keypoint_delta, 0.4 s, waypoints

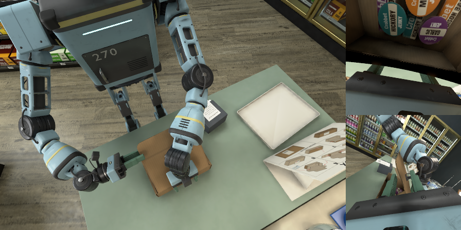R -168 700 209, 90 0 44, 33 -67 -67, 36. L -3 856 129, 12 97 -23, 89 -1 45, 80. Base. Camera 1703, -6 88 47, 100 7 0

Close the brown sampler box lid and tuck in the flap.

R500500500511478477488524523 L500500500499501501500501499 B499500500
